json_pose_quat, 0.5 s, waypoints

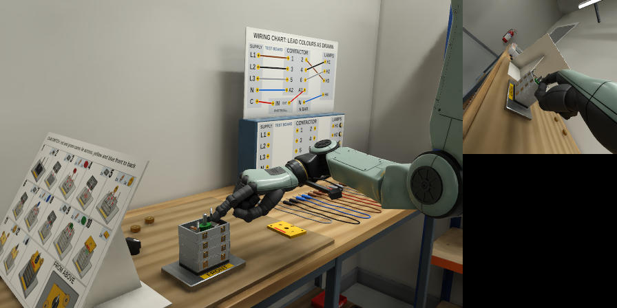R 465 195 88, 15 50 -85, -10 86 49, 0, tips 42 93 113, 37 131 145, 7 48 78, -14 45 71. Base. Camera -262 517 399, 91 -37 -19, -38 -93 2
{"arm": {"position": [0.465, 0.195, 0.088], "rotation": [0.085, -0.028, 0.962, 0.259], "gripper": 0.000, "thumb": [0.042, 0.093, 0.113], "index": [0.037, 0.131, 0.145], "middle": [0.007, 0.048, 0.078], "ring": [-0.014, 0.045, 0.071]}, "base": [0.000, 0.000, 0.000]}

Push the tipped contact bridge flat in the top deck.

{"arm": {"position": [0.466, 0.200, 0.111], "rotation": [0.081, -0.028, 0.963, 0.256], "index": [0.037, 0.132, 0.145]}, "base": [0.001, 0.000, -0.001]}
